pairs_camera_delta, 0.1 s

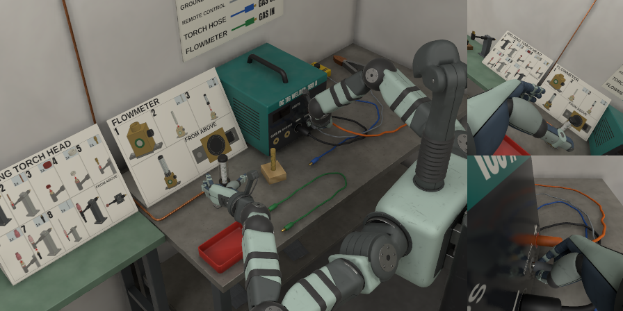R 269 -113 2062, -46 22 86, 87 -8 49, 3, tips 6 30 103, 13 52 107, 5 38 53, -8 36 47. L -18 56 1524, 16 -45 88, 98 -5 -21, 81, tips 13 10 103, 18 -89 104, 3 -89 105, -11 -90 102. Base. Camera 1322, -6 -76 -65

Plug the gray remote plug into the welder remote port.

R: position x=-6 y=-5 z=+4 rotation rx=+0.3 ry=-0.5 rz=+0.1 grip=-3 thumb thumb_x=+12 thumb_y=+22 thumb_z=-9 index index_x=+5 index_y=-29 index_z=-14 middle middle_x=+0 middle_y=+0 middle_z=+0 ring ring_x=+0 ring_y=+0 ring_z=+0 | L: position x=-2 y=+0 z=+2 rotation rx=-0.1 ry=+0.0 rz=+0.0 | base forward=+0 left=+0 turn_left=+0.0
